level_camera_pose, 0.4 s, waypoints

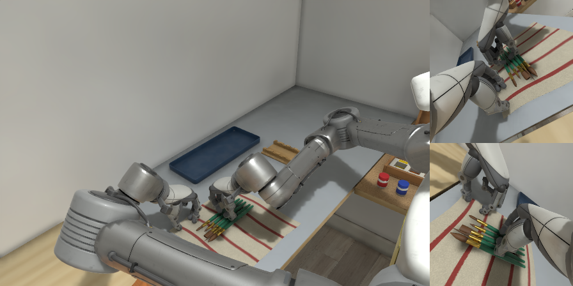R -9 730 767, 0 100 0, -66 0 76, 2, tips 17 37 122, 19 64 124, 7 47 72, -11 44 64. L -116 730 738, 0 100 0, -69 0 -72, 31, tips 15 -27 134, 26 -74 136, 7 -75 136, -11 -43 71. Base. Camera 747, -2 54 84, 100 5 0
R498683442500600500434500576002t500500500i500500500m500500500r500500500 L471683435500600500431500428031t500500500i500500500m500500500r500500500 B500500500

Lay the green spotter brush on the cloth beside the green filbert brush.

R498682442500600500434500576007t499496500i499503500m500499508r500499506 L471683434500600500430500428032i500499500m500500499
